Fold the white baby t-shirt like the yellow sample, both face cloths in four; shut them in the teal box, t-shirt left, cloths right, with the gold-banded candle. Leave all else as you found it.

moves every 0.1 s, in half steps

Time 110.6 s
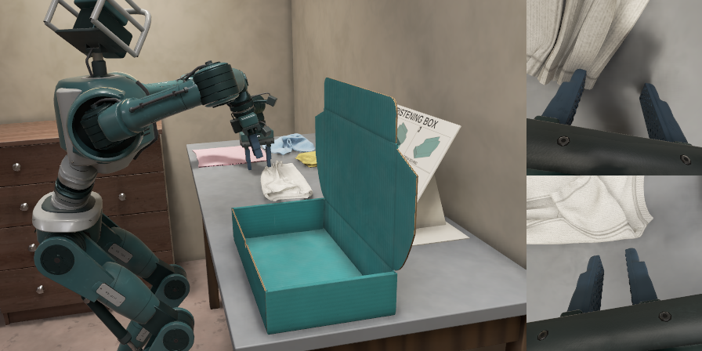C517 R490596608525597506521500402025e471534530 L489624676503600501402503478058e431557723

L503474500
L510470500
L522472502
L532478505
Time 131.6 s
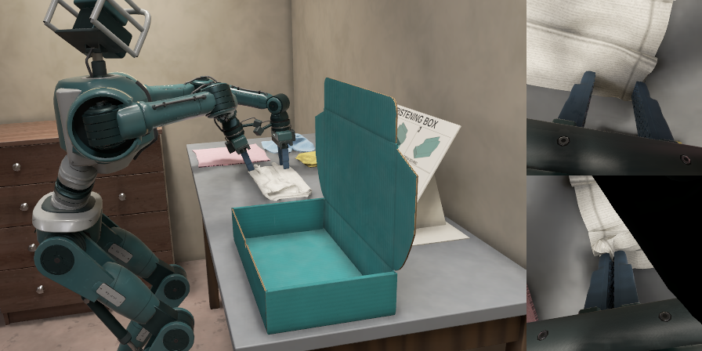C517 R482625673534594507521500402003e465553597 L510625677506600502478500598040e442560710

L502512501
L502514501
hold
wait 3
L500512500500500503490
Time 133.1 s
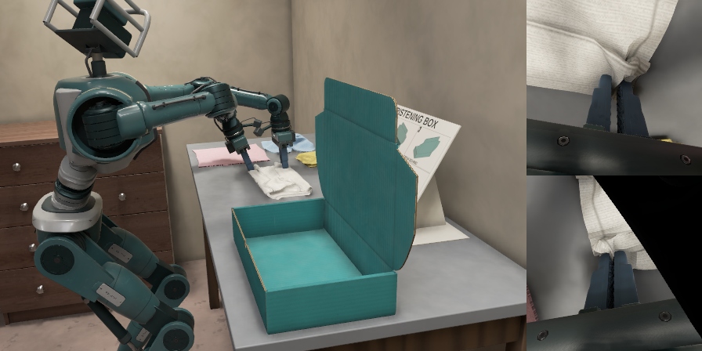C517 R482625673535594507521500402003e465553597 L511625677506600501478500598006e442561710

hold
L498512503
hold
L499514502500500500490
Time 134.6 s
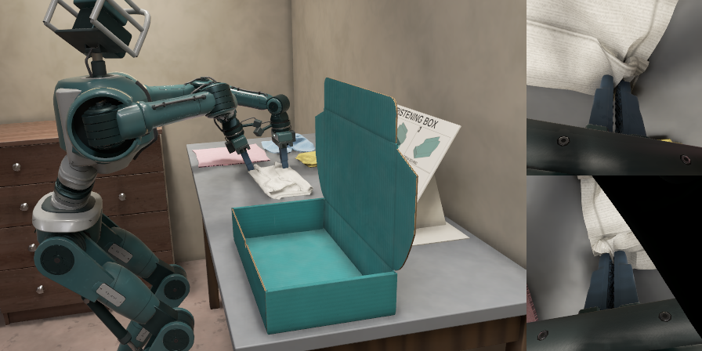C517 R482624673534594507521500402003e465553596 L511625677506600501478500598005e442561710

R504480482 L503482487
R504476478 L505476481
R505474474 L506476477
R507472472 L507476475
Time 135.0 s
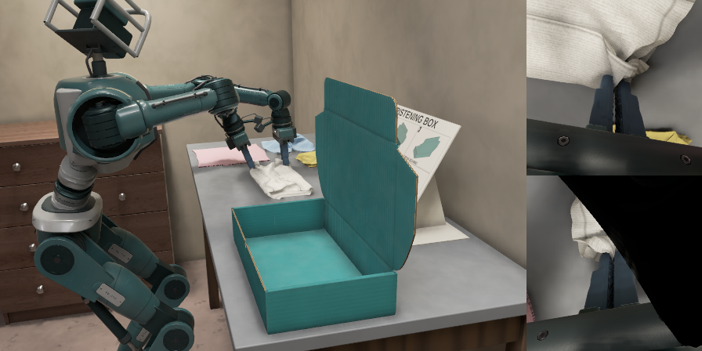C517 R483620669534594507521500402003e468549592 L512620673506600501478500598005e443559708

R508470471 L505476474
R506472469 L505474474
R506472469 L505474474
R507472472 L507476475501500498500
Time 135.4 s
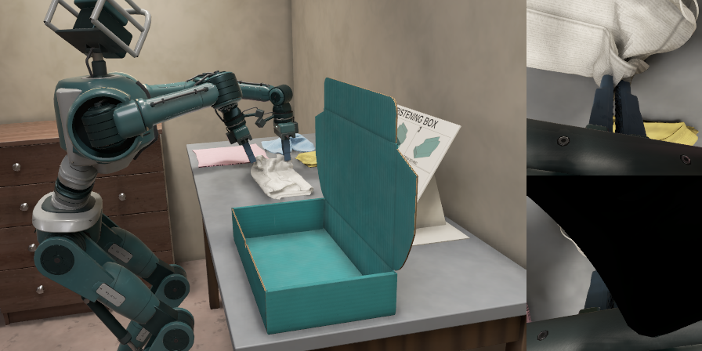C517 R484614663534594507521500402003e470544585 L513616669506600501479500598005e445557704

R507472472500500503500 L507476475
R505474471 L505476474
R506474469 L505476474
R508472471 L505476474
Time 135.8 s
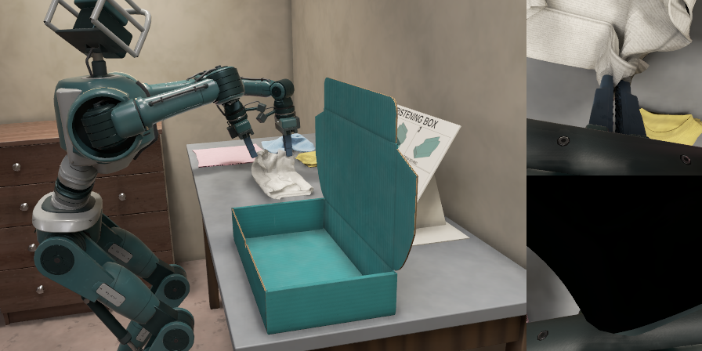C517 R486608656533594508521500402003e472540579 L514610663506600502478499598005e447554701

R508472471 L507476475
R508474471 L507476475
R507474472 L505478474e506480479
R508476471 L505478474e507482478
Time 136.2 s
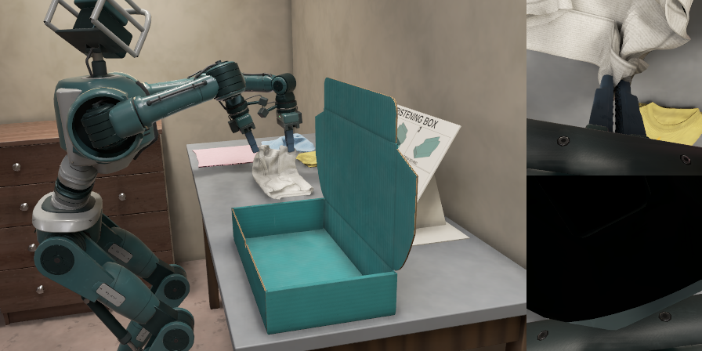C517 R488602650533594507521500402003e473537572 L516605657506600502478499598005e449552696

R506476469 L505480474
R506478469 L507482475500500497500
R507482472 L506484477
R507486472 L504486475
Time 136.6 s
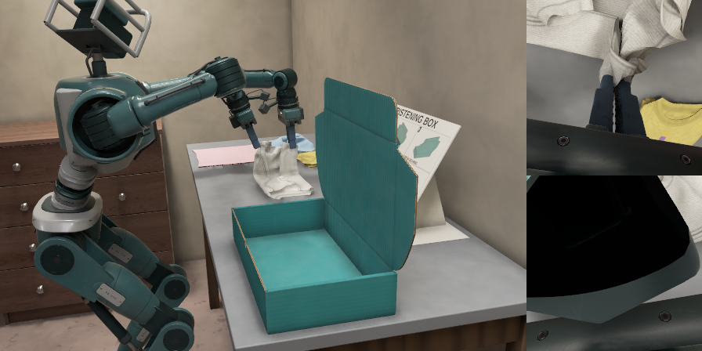C517 R489598644533594507521500402003e474534566 L517601652507600502478500598005e450550692

R508492471 L505492474
R506498469 L507498475
R505504471 L505504474
R507510472 L505508474
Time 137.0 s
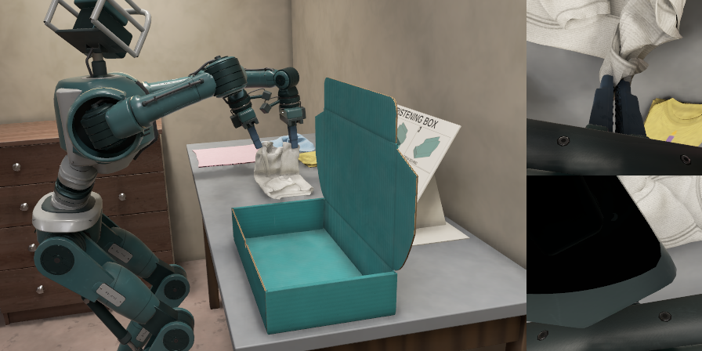C517 R490597639533594507521500402003e474534559 L518600647507600502478500598005e452549687

R507516472 L505512474
R506520469 L507516475
R506520469 L506518477
R506522469 L504520475
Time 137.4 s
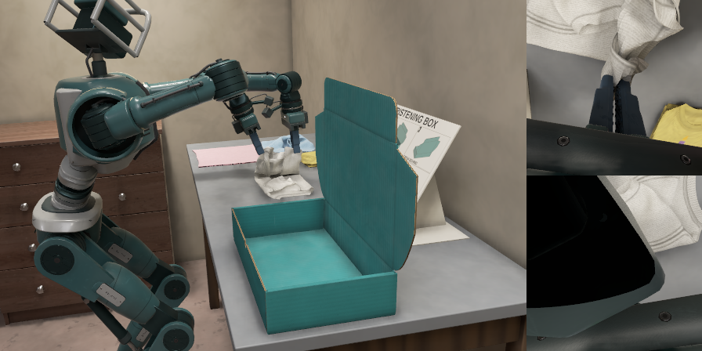C517 R492600632533594507521500402003e475535554 L519603642507600502478500598005e454551682

R507524472 L505522474501500498500
R507526472 L505522474
R505526471 L507520475
R506526469 L506520477
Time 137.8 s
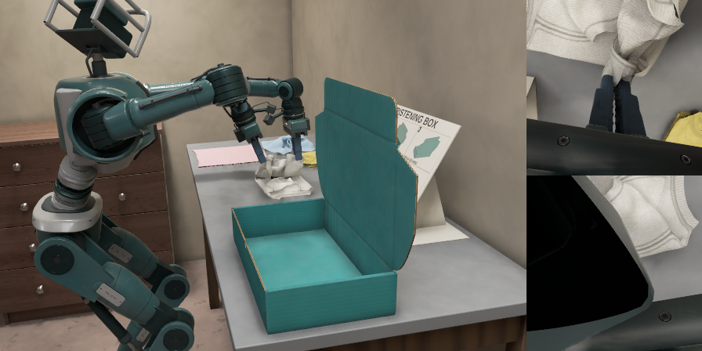C517 R493606626533594507521500402003e476538548 L521608636508600503478499598005e455554677

R508524471 L505522474
R506526469 L505522474
R505526471 L505522474
R505526471 L506522477
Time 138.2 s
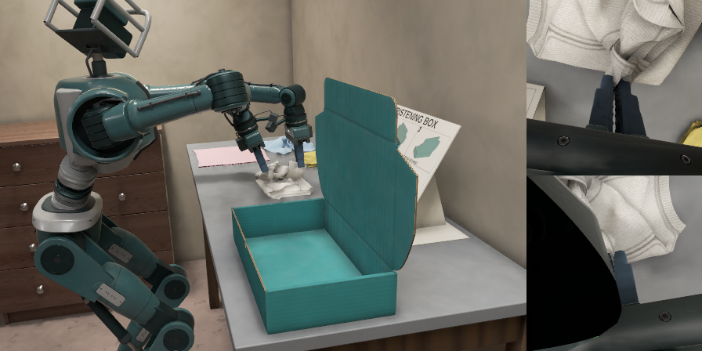C517 R495611620533594507521500402003e476540543 L522612631508600502478499598005e456556671

R508526471 L506524477500500497500
R506528469 L507522475
R505528471e497508478 L505522474
R507526472e496504479 L505522474
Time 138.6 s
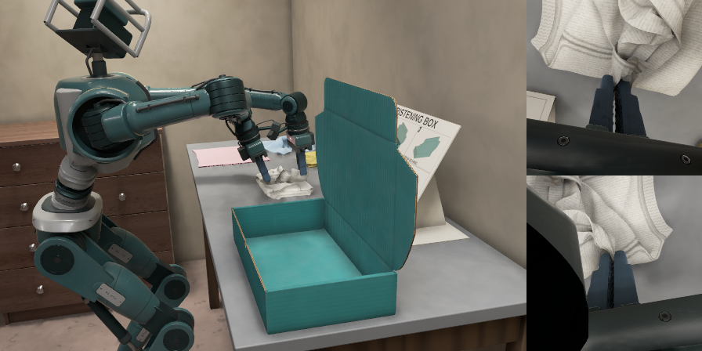C517 R496617614533594507521500402003e476543537 L523617626509600502478500598005e456559666

R507524472e496508479 L503522477
R506522477 L503518480
R502518481 L504514485
R503512487 L504512488
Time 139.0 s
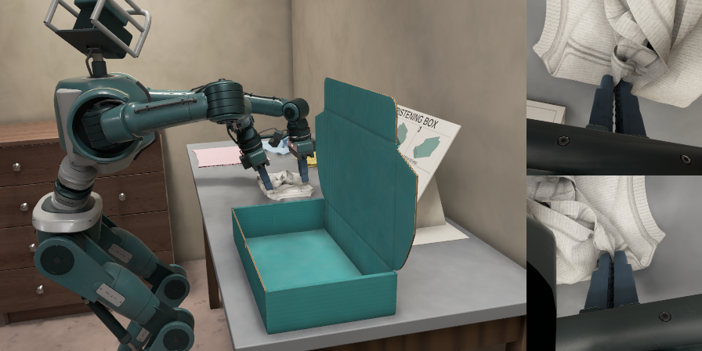C517 R497621609533594507521500402003e475545534 L524621622509600502478500598005e456561660

L502506494
hold
R500500500 L500500500
hold
L500500500
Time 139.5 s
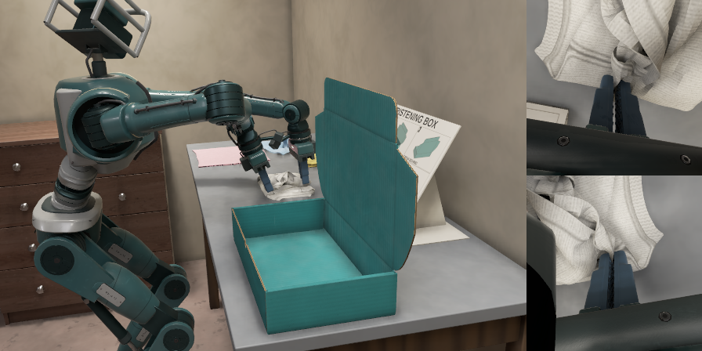C517 R498622608533594507521500402003e475545533 L524622621509600502478500598005e455562658

R498492499 L499496504
R494484498 L498490509
R490476497 L496482515e503482525
R487474497 L496480518
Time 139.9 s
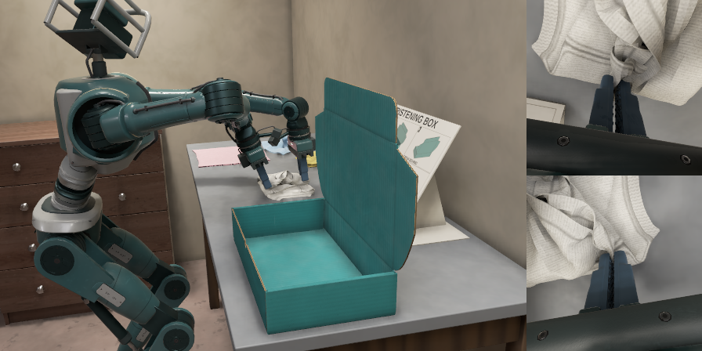C517 R496618607533594507521500402003e474544532 L524619623509600502478500598005e456560661

R491482498 L497486513
hold
R500500500 L500500500
hold
hold
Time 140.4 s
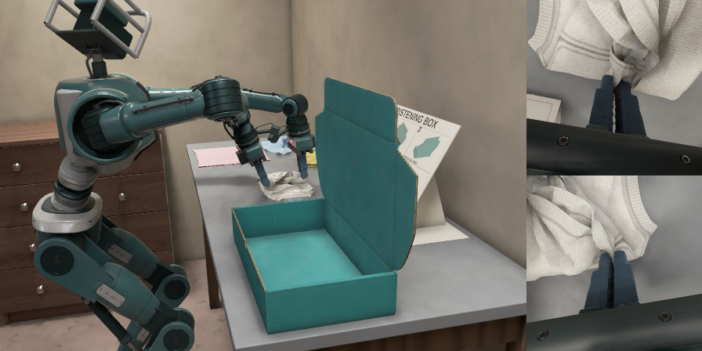C517 R495617607533594507521500402003e474543531 L523618624509600502478500598005e456559663

R491492505501500493540 L498492509
R480484510503500487540 L497482520
R472480516503500487540 L495476526
R471484518503500490540 L495478526
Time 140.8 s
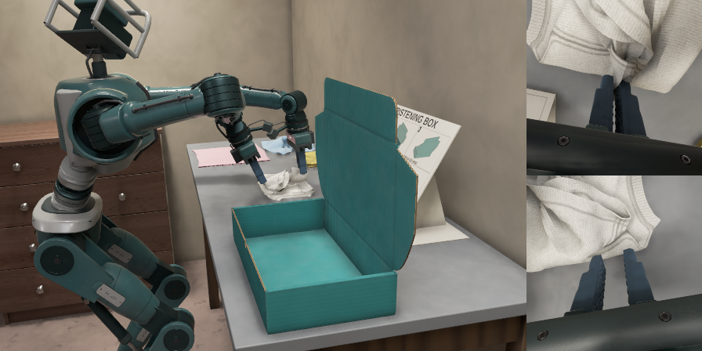C517 R493615608539592508521500402021e474541533 L523615627509600502478500598005e456557668

R470486519501500488540 L494480523
R471486521503500487540 L495480526
R471486523503498490540 L493478525
R474486520502500491538 L494478523
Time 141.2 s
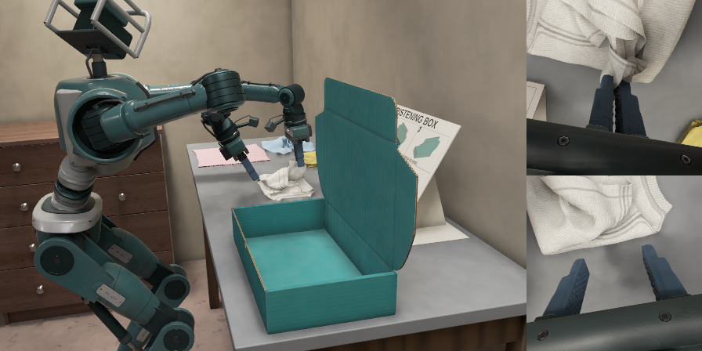C517 R486612613546588510521500402057e474539537 L522611632509600502478500598005e455555674

R476486521502500491500 L496478522
R474488523503500490500 L496478525
R476488524503500490500 L494476523
R476490524500500490500 L496478522
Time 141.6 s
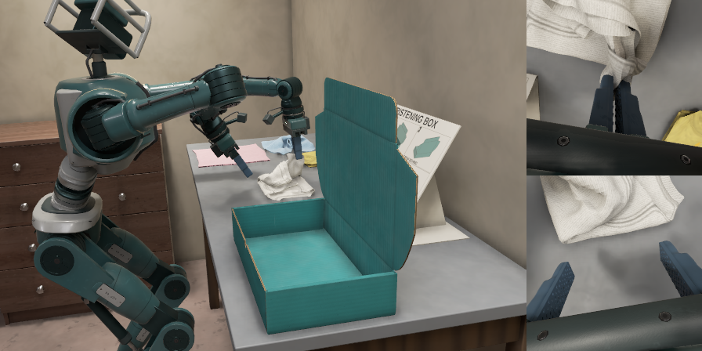C517 R480608618553584512522501402090e475537544 L520606637509600502478500598005e454552679

R481492521501500493500 L496482518
R486494517502500494500 L497488513
R494496508 L498492506
hold
